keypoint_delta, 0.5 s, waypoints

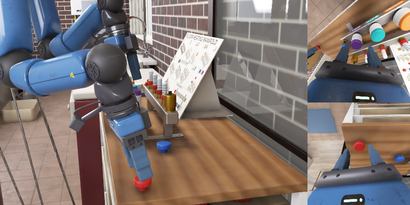R -36 308 673, 24 97 9, -35 0 94, 57. L -72 188 1023, 22 97 -13, 51 0 86, 53. Base. Camera 1261, -1 25 97, 100 2 0

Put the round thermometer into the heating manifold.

R500500500 L504497661505499486490499496 B500500500
